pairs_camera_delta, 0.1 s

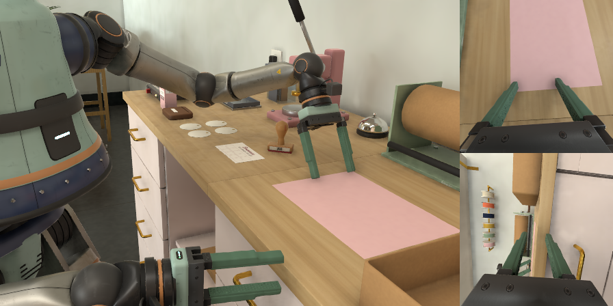R 59 165 586, 98 -4 21, -4 94 34, 39. L 217 35 902, 20 97 -14, -91 14 -38, 80. Camera 1239, 1 -94 -35

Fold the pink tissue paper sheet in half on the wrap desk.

R: position x=+2 y=+0 z=+1 rotation rx=+0.0 ry=+0.0 rz=+0.1 | L: position x=+0 y=+5 z=+3 rotation rx=+0.6 ry=+0.0 rz=+0.0
